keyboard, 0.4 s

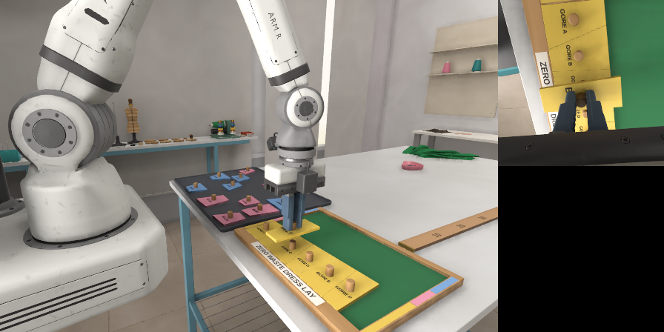R 86 245 492, -1 100 2, 88 0 48, 12. Base. Camera 318, 0 25 97, 100 0 0

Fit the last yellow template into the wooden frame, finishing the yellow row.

> d50 s80 x12
